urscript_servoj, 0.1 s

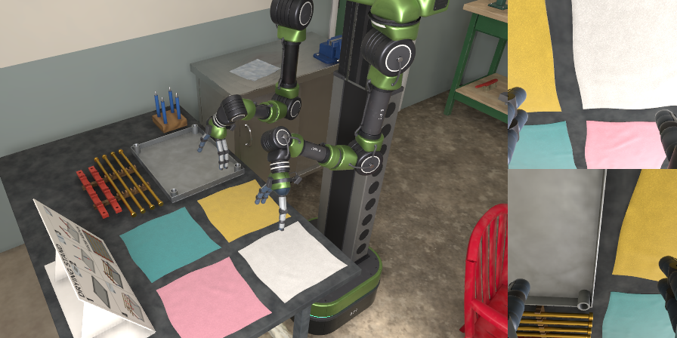R joints -17 -4 122 -45 -106 -94, 464 -189 935, 25 1 -97, -14 99 -2, 124, tips 0 -71 147, 12 71 148, -12 71 148. L joints -18 -3 122 -46 -106 -93, 467 184 936, 25 -1 -97, 15 99 3, 124, tips 0 71 147, 12 -71 148, -12 -71 148. Torso joints 654. Base. Camera 1122 1022 1918, -46 -65 -61, -82 58 0
servoj([-0.3048, -0.0654, 2.1369, -0.7916, -1.8525, -1.6320]) # right
rq_move(3) # right
set_thumb([0.000, -0.071, 0.147]) # right
set_index([0.012, 0.071, 0.148]) # right
set_middle([-0.012, 0.071, 0.148]) # right
servoj([-0.3199, -0.0540, 2.1244, -0.8013, -1.8555, -1.6318]) # left
rq_move(4) # left
set_thumb([0.000, 0.071, 0.147]) # left
set_index([0.012, -0.071, 0.148]) # left
set_middle([-0.012, -0.071, 0.148]) # left
set_torso([0.654])
set_base([0.000, 0.000, 0.0000])

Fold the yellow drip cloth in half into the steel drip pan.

servoj([-0.3150, -0.0843, 2.1426, -0.7660, -1.7897, -1.7037]) # right
rq_move(12) # right
set_thumb([0.000, -0.072, 0.145]) # right
set_index([0.012, 0.071, 0.147]) # right
set_middle([-0.012, 0.071, 0.147]) # right
servoj([-0.3354, -0.0684, 2.1243, -0.7829, -1.7902, -1.7110]) # left
rq_move(12) # left
set_thumb([0.000, 0.072, 0.145]) # left
set_index([0.012, -0.071, 0.147]) # left
set_middle([-0.012, -0.071, 0.147]) # left
